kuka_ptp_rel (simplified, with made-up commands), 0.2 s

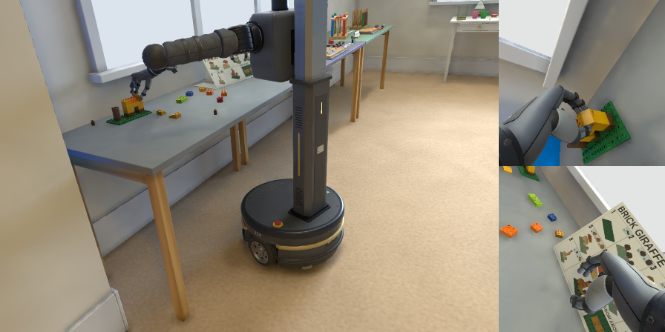R joints 89 58 -86 103 90 -56 0, 557 -204 903, 0 0 -100, 70 71 0, 46, tips 15 16 124, 23 77 126, 6 77 125, -10 40 66, -21 40 59. L joints 78 74 -91 113 26 -74 59, 542 460 848, 8 47 -88, -96 -21 -20, 26, tips 14 -25 124, 23 -65 125, 6 -66 125, -11 -43 56, -22 -41 51. Torso joints 586. Base. Camera -1044 1208 1266, 67 -60 -44, -69 -72 -6

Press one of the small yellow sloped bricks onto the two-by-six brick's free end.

R: PTP_REL {A1 0.03, A2 0.03, A3 0.00, A4 0.09, A5 -0.04, A6 -0.01, A7 0.07}
L: PTP_REL {A1 -0.04, A2 0.18, A3 0.12, A4 -0.61, A5 0.13, A6 0.68, A7 -0.42}
L: GRIP(11.0)
